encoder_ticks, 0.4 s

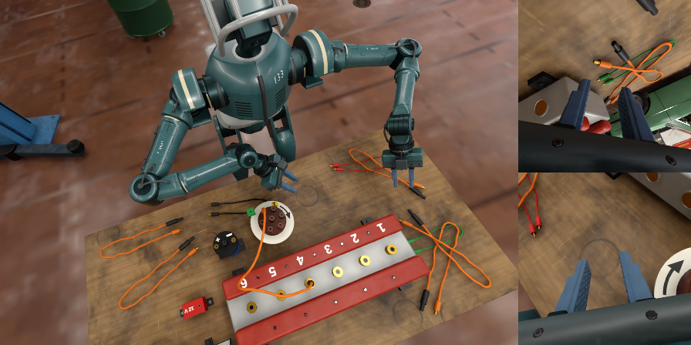R joints 80 40 -90 134 -131 56 -138, 380 12 933, 40 60 -70, 86 -51 6, 35. L joints 64 78 -69 118 -126 59 5, 509 361 923, 65 2 -76, 50 74 45, 33. Torso joints 343. Base. Camera 662 -157 1711, -43 9 -90, 34 94 -7
2964,2502,1029,3569,562,2687,481,35,2777,2936,1267,3387,614,2724,2107,33,343,0,0,2048

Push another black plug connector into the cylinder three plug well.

2963,2502,1028,3569,560,2686,481,35,2800,2948,1232,3304,690,2693,2203,33,344,0,0,2048
